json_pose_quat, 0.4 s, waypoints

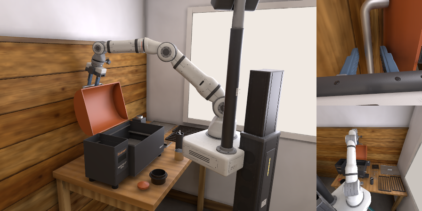R 646 454 422, 28 13 -95, -86 -40 -31, 40. Base. Camera -636 1012 631, 75 -62 -23, -63 -77 2
{"arm": {"position": [0.646, 0.454, 0.422], "rotation": [0.134, -0.833, 0.531, -0.084], "gripper": 0.040}, "base": [0.000, 0.000, 0.000]}

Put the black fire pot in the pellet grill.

{"arm": {"position": [0.633, 0.448, 0.461], "rotation": [0.134, -0.833, 0.530, -0.084]}}
